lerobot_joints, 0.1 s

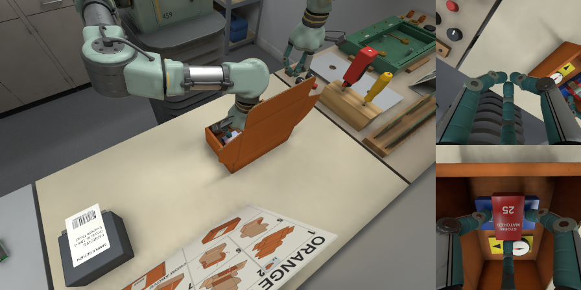R joints 90 15 -100 85 -118 96 71, 528 -33 43, 0 0 -100, -86 50 0, 58, tips 0 -37 146, 32 18 146, -32 18 146. L joints 107 45 -102 111 -112 103 12, 463 221 155, 0 0 -100, 94 -33 0, 6, tips 0 11 147, 9 -5 147, -9 -5 147. Torso joints 360. Base. Camera 800 -301 578, -46 30 -84, 55 84 1
{"right_j1.pos": 90.1, "right_j2.pos": 14.7, "right_j3.pos": -100.1, "right_j4.pos": 84.9, "right_j5.pos": -118.3, "right_j6.pos": 95.7, "right_j7.pos": 71.4, "right_grip.pos": 41, "right_thumb_x.pos": 0.0, "right_thumb_y.pos": -37.2, "right_thumb_z.pos": 146.4, "right_index_x.pos": 32.0, "right_index_y.pos": 18.3, "right_index_z.pos": 146.3, "right_middle_x.pos": -31.8, "right_middle_y.pos": 17.7, "right_middle_z.pos": 145.8, "left_j1.pos": 106.8, "left_j2.pos": 45.4, "left_j3.pos": -102.2, "left_j4.pos": 110.7, "left_j5.pos": -111.7, "left_j6.pos": 103.5, "left_j7.pos": 11.9, "left_grip.pos": 4, "left_thumb_x.pos": 0.0, "left_thumb_y.pos": 11.1, "left_thumb_z.pos": 146.5, "left_index_x.pos": 9.5, "left_index_y.pos": -5.1, "left_index_z.pos": 146.8, "left_middle_x.pos": -9.5, "left_middle_y.pos": -5.1, "left_middle_z.pos": 146.8, "t1.pos": 360.4, "forward.pos": 0.0, "left.pos": 0.0, "turn_left.pos": 0.0}

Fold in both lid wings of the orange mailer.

{"right_j1.pos": 91.7, "right_j2.pos": 14.8, "right_j3.pos": -99.7, "right_j4.pos": 85.2, "right_j5.pos": -117.4, "right_j6.pos": 97.0, "right_j7.pos": 70.8, "right_grip.pos": 42, "right_thumb_x.pos": 0.0, "right_thumb_y.pos": -37.6, "right_thumb_z.pos": 146.3, "right_index_x.pos": 32.8, "right_index_y.pos": 18.7, "right_index_z.pos": 146.2, "right_middle_x.pos": -32.7, "right_middle_y.pos": 18.7, "right_middle_z.pos": 146.8, "left_j1.pos": 106.8, "left_j2.pos": 45.4, "left_j3.pos": -102.2, "left_j4.pos": 110.7, "left_j5.pos": -111.7, "left_j6.pos": 103.5, "left_j7.pos": 11.9, "left_grip.pos": 4, "left_thumb_x.pos": 0.0, "left_thumb_y.pos": 11.6, "left_thumb_z.pos": 146.6, "left_index_x.pos": 8.9, "left_index_y.pos": -5.1, "left_index_z.pos": 146.5, "left_middle_x.pos": -8.9, "left_middle_y.pos": -5.1, "left_middle_z.pos": 146.5, "t1.pos": 360.4, "forward.pos": 0.0, "left.pos": 0.0, "turn_left.pos": 0.0}
